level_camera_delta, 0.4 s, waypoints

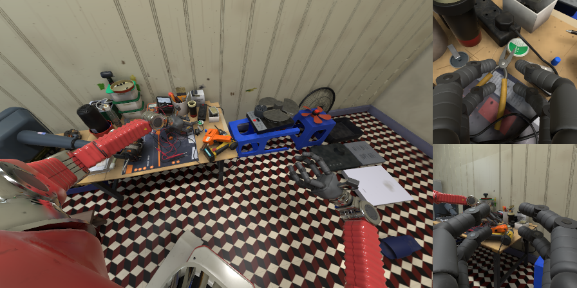R 289 431 270, -71 -30 63, 67 -3 74, 36, tips 18 -26 147, 18 26 147, -18 26 147, -18 -27 147. L -156 570 611, 51 64 58, 75 0 -66, 24, tips 18 20 147, 18 -19 146, -18 -20 147, -18 20 146. Camera 956, 0 77 63, 100 0 0

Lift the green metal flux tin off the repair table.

R500499501500500500501i500500500m500500500r500500500 L499501500499501500488t500492500i500506500m500507500r500494500
